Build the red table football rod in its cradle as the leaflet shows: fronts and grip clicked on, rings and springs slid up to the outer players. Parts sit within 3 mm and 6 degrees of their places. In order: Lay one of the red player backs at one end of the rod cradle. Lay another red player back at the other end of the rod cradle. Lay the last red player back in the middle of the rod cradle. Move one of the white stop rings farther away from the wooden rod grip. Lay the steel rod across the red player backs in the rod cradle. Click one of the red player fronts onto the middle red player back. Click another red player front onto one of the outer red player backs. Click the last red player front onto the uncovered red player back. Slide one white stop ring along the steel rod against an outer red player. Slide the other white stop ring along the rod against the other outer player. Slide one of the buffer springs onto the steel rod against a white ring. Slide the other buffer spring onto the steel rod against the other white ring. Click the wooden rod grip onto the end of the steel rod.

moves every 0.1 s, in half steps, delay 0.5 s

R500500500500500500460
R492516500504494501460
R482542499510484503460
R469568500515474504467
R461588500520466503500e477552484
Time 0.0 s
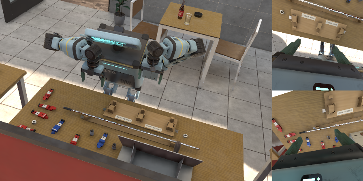C539 R460753567500600500597500474110e395713606 L542737569500600499403500525110e608696607

R459600500522462502500
R461606500524462502500
R467604502525462500500
R473594501523466500500e498556483
R481578501519472499500
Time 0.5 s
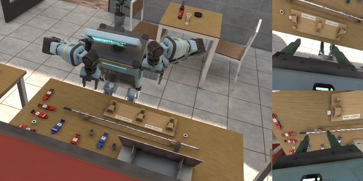C539 R454767567496599511600504493056e391721603 L542737569500600499403500525110e608696607

R491556502513480497500
R496532501507488498500
R498512499502496501500
R500502500
hold
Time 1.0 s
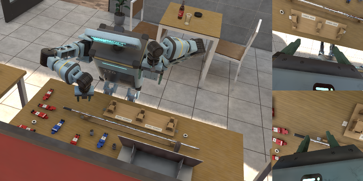C539 R446791568490595529597502524056e389736599 L542737569500600500403500525110e608696607

hold
B501499496
B505498485
B509496471
B514493457
B517490446
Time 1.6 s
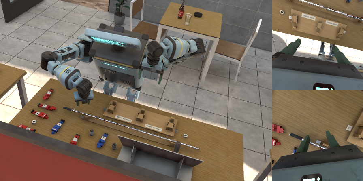C539 R445798568489594532595500532056e389741597 L542737569500600499403500525110e608696607

B520489437
B522488431
B522488428
B522488429
B521488433
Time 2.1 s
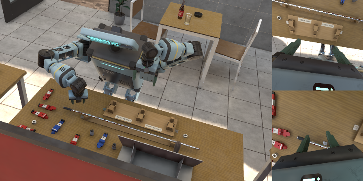C539 R435797570491594533597500524056e381741603 L532737563500600499406500533110e600696595

B519489439
B516491447
B512493459
B508496473
B504498487
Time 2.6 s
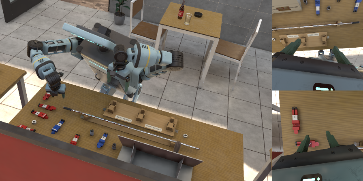C539 R398798582501594534600500495056e355741632 L489737548500600500419500558110e560696557

hold
hold
hold
hold
hold
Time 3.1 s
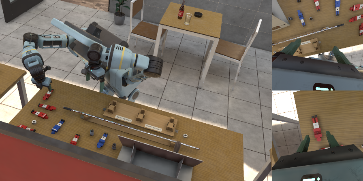C539 R380798594507594533598500480056e347741647 L464737546500600500429500570110e540696546

L490518483502496499460
L480536466507490498460
L472552447509486496460
L468562434511484497460
L467570427513482497500
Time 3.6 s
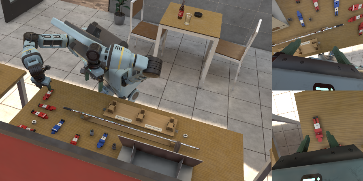C539 R380798594507594533598500479056e347741647 L464737546500600500429500571110e540696545

L467572427512480495500
L465574427512480493500
L465576429512480495500
L468580432512480495500
L471582435510480492500e446550455
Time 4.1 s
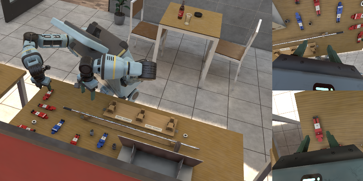C539 R380797594507594533598500479056e346741647 L457749533502600508422497562060e533699539

L472586439510480492500e444558454
L475590446510480492500e449566458
L478586457510482492500e453564465
L484580467510484494500
L489560479505488495500
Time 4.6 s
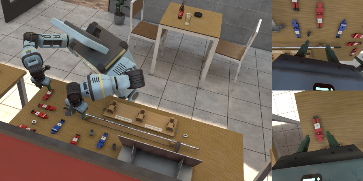C539 R380797594507594533598500479056e346741647 L447770513506598521411496545056e518706529

L495542488503492497500
L498520493502496499500e493518494
Le501512496
L500500500
hold
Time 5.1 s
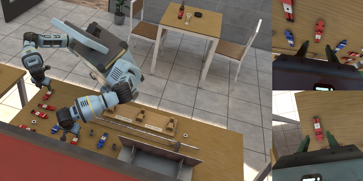C539 R380797594507594533598500479056e346741647 L441794501509594532404499530056e504722519

hold
hold
R500524500 L501522498500498500500
R500550500 L501544498498496499500
R500562500 L501554498
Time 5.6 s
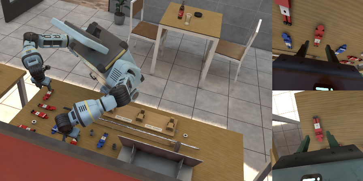C539 R380797594507594533598500479056e346741647 L441798500509594533404500527056e501727517

R499560502500502500500 L499550498500498500500
R500550500 L501542498
R500536500 L500532500
R500520500 L500518500
hold
hold
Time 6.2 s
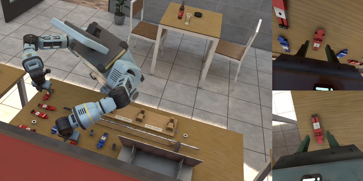C539 R380806594507594534598500479056e346746647 L441805499509594533403500525056e500730516

hold
hold
R500500500500500500460 L500500500500500500460
R500500500500500500460 L500500500500500500460
R500500500500500500460 L500500500500500500460
R500500500500500500460 L500500500500500500466
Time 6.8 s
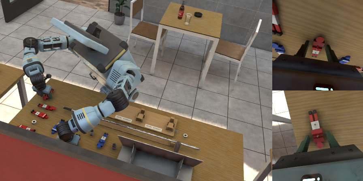C539 R380815594507594533598500478056e346751647 L441813499509594533403500525056e499733515

hold
hold
hold
hold
R502472501500506500500e498480506 L499474502499504502500
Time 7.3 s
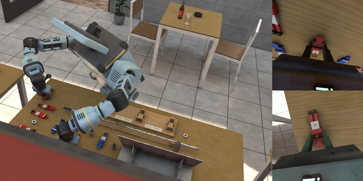C539 R380815594507594533598500478033e346751647 L441813499509594533403500525033e499733515

R507444504498516499500e496462514 L500446506499514502500
R520428511498542501500 L507432520498540501500e513472507
R534426519498568501500 L511430538496566501500e513478505
R547434527498578499500 L512440551498576499500
R554444531501578498500 L512450559501576498500e509482506
R550462530503564497500 L511466554502562499500e506494502
R542476523503548495500 L510480542503544497500e504498501
R524490512503526497500 L505492522503524497500
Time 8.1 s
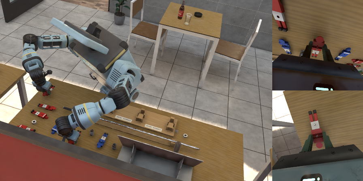C539 R382804595512594531593500463033e345745650 L441803501512595530408499539033e501729516

L500498506
hold
hold
R500500500500500500500
hold
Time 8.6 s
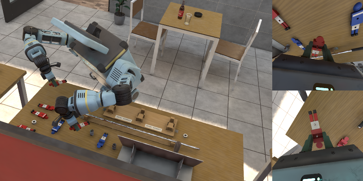C539 R396791603530594517550500414033e342737662 L445791516529594517449500586033e504725518

B499501503
B497503511
B494505521
B492507533
B489510543
B486512553
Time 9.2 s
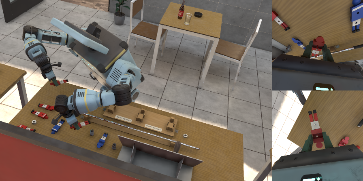C539 R396791603530594517549500413033e342737662 L445791516530594517450500587033e504725518

B484514560
B483515567
B481516572
B480516574
B480516577
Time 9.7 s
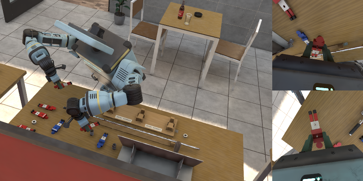C539 R408791594528594520559500419033e349737643 L467791513528594520440500580033e529725523

B480516577
B480517575
B481516571
B483514565
B485513559
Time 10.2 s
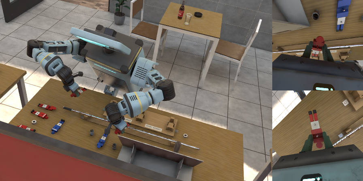C539 R436791581522594527577500436033e365737617 L512791516522594526423500564033e567725539

B487511551
B489509542
B492507531
B495505520
B498502509
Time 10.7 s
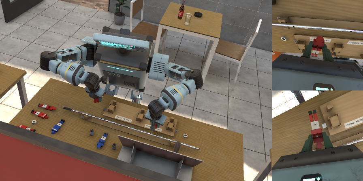C539 R474791575513594532592500462033e398737586 L566791536513594531407500538033e614725576

hold
hold
hold
hold
R504524499 L503520495
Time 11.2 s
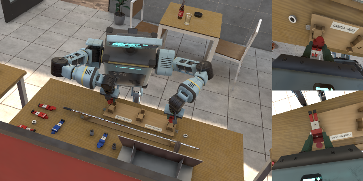C539 R490791575509594533597500474033e410737578 L587791549509594533403500526033e627725592

R505548497502500501500 L503540490500502500500
R502552499 L502542492
R501540498 L501532496
R500522500 L500518500
hold
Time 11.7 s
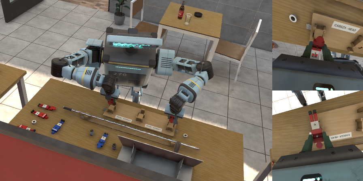C539 R490792575509594533596500474033e410738578 L586791548509594533403500526033e626725591

hold
hold
R500502500 L498502499
R498506499 L498506499499500498500
R498508499 L498508499
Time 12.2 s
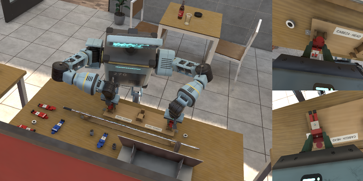C539 R490802575509594534597500474033e411743576 L587800547509594533404500527033e626728589

R500508500 L500508500
R500510500 L500510500
R500512500 L500510500
L500508500
hold
hold
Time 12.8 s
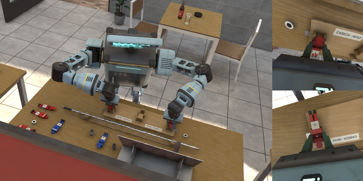C539 R490803575509594534597500474033e411744576 L586802547511594532404502527033e625729589

R500502500499500502523 L500500500499500502523
hold
R500500500500500500500
hold
L500500500
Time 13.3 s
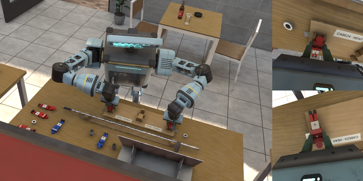C539 R490805575509594534597500474033e411745576 L586803547510594532404501527033e625729588

hold
hold
R500472500e499478504 L500486500e500498500
R492444500499504502500 L500470500
R461434498496520507500 L500458500
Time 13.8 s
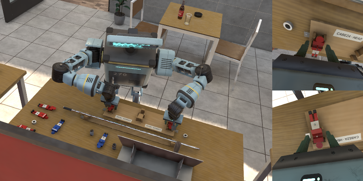C539 R490805575508594534597501474056e411745576 L586803547510594532404501527056e625729589

R427440495495534513500 L500456500
R403450493494542515500e422466560 L498458499
R392464493494546517500e420476568 L498464499501500498500
R389476492492548516500e421488574 L500472500
R385482491492548514500e426498578 L500480500
R382488492492548514500 L500488500
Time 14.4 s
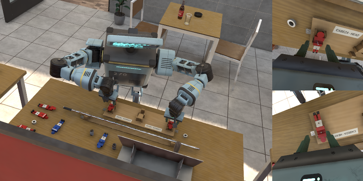C539 R484794574508595531593504464056e408739579 L587796547509594532404501527056e626727590

R383496490492548514500
R383502490493548513500
R385506491493548511500
R385512491491548510500
R385518491491548510500e466530574
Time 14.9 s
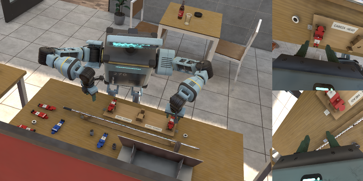C539 R454785572506598521567511427056e386734599 L586788547510594532404501527056e625724591

R387526489490548508500
R391532490490548508500
R403540491492544506500
R419542493492538506500
R441538495493530504500
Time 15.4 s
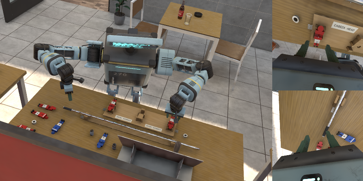C539 R419787570503599510521509403056e369744625 L586788547510594532404501527056e625724591

R462530496495520503500
R480518497498510501500
hold
hold
hold
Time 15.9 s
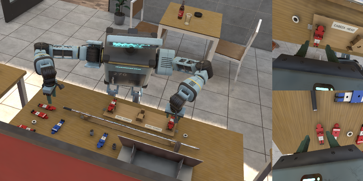C539 R394797568501600501482501402056e366753639 L586788547510594532404501527056e625724591

R501522498500498500500
R501544498500496500500
R500554500500494500500
R500550500
R500542500
R500534500
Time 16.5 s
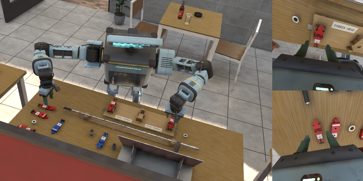C539 R392800568500600500478500403056e365754641 L586788547510594532404501527056e625724591

R500518500
R500504500
hold
hold
R500500500499500502460
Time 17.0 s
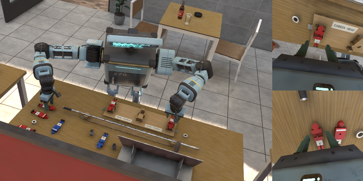C539 R392812568500600500481500402056e365755641 L586788547510594532404501527056e625724591

R500500500499500502460
R500500500500500500460
R500500500500500500463
hold
hold
hold
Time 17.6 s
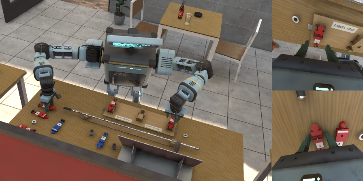C539 R392815568500600500481500402044e365755641 L586788547510594532404501527056e625724591

hold
R502474499500502500500
R513446499500506500500
R540432498501516498500
R566430499501526498500
R585432497502532501500e510466453 Le500500500
R596440496502534501500e515458442
R602450496500536500500e520458437
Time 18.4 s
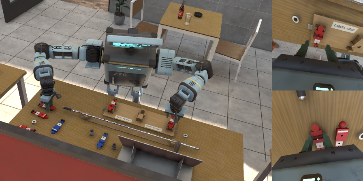C539 R392813568499600500480500402033e365755641 L586788547510594532404501527056e625724591

R606460497501536498500e528454433
R608464497501534498500
R610470498500534500500
R613476496500536500500
R613478496501536498500e561448425
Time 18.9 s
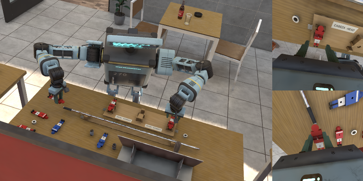C539 R411794567499600500457500410033e367748631 L586788547510594532404501527056e625723591

R613482496501536498500
R613486496501536498500
R615490497501536498500
R615492495500534500500e590458439
R615496495500534500500e597460445
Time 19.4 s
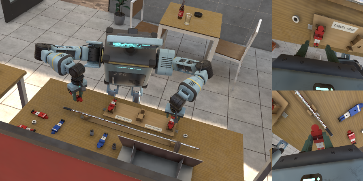C539 R441785566499600500430499429033e378735610 L586788547510594532404501527056e625724591

R615500497500536500500e599468451
R615504497501536498500e602476458
R615506497499536498500
R613508496498536499500
R613512496500534500500
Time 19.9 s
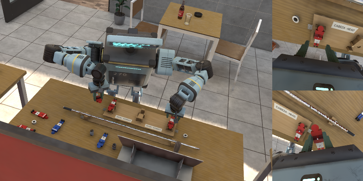C539 R473782564500600500410500456033e400723591 L586788547510594532404501527056e625723591

R613518496501534498500
R611524496501534498500
R600530497500532500500
R583532497498528499500
R563528498499522498500
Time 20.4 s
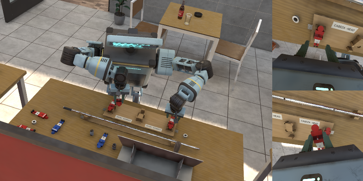C539 R504783563500600500401500489033e429716579 L586788547510594532404501527056e625723591

R540522498501514498500
R519512497500508500500
hold
hold
hold
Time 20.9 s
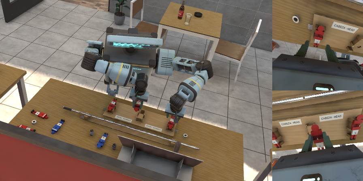C539 R533790562500600500402500520033e458719575 L586788547510594532404501527056e625723591

hold
hold
R498498499
hold
hold
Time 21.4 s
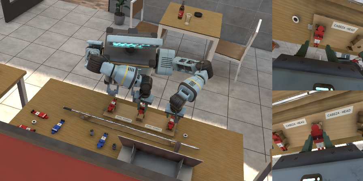C539 R539793562500600500404500527033e464722575 L586788547510594532404501527056e625723591

hold
R501524498e504504499
R501544496
R501546496
R501536498
R500520500
hold
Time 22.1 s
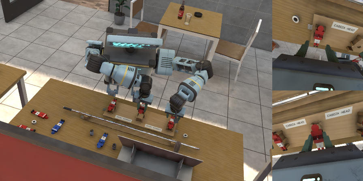C539 R538793562500600500404500527033e463721575 L586788547510594532404501527056e625723591

hold
R500500500
hold
R500504500
R500508500
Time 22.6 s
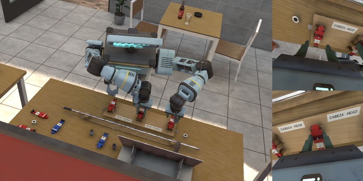C539 R538803561500600500404500527033e465725574 L586788547510594532404501527056e625723591

R501508502
R502508501
R500510500
R500510500
R500506500
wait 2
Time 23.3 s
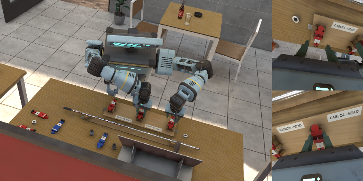C539 R538804561500600500404500527033e465726574 L586788547510594532404501527056e625723591

R500502500500500500523
hold
hold
hold
hold
hold
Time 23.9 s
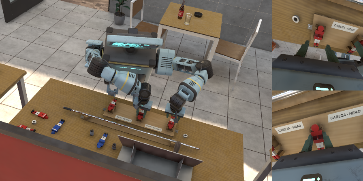C539 R538806561500600500404500527033e465727573 L586788547510594532404501527056e625723591

R500486500 L512506493497472505492
R500470500 L526512488493442511500
R502458501 L532514488495432513500
R499456502 L532512488496432514500
R498458499 L531510485500432515500
R500464500 L529510485504434516500
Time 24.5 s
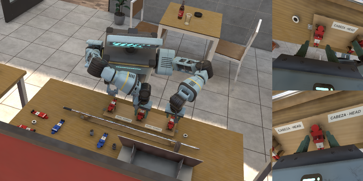C539 R538806561500600500404500527056e465727573 L586788547510594532404501527056e625723591

R500472500 L530512487508434517500
R500480500 L532512488511434520500
R500490500 L531512485515436521500e527534524
L531512485520438520500
R500500500 L531514485524440521500
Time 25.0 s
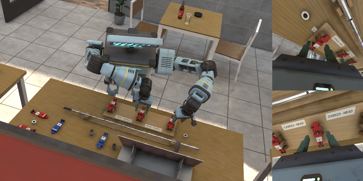C539 R538795561500600500404500527056e464722575 L594791543480594526406490467048e635728599

L528514487525442523500
L526518488527446524500
L523518490527452524500
L514512493517470515500
hold
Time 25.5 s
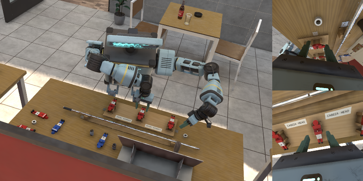C539 R538791561500600500404500527056e463720576 L603794539450585516446485417048e643736606

hold
hold
hold
hold
hold
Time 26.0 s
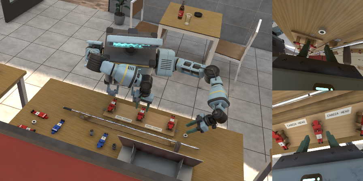C539 R538791561500600500404500527056e463720576 L609799536429571507491500400048e646742608

R502500501
hold
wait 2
L497520497
L495540495
L496550493502500501500
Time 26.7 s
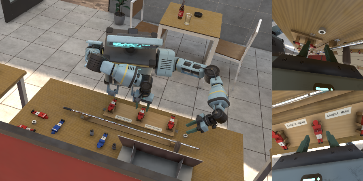C539 R538791561500600500404500527056e464720576 L609798536430571506491500400048e646742608

L496550493
L497544495
L498532499
L499518502
hold
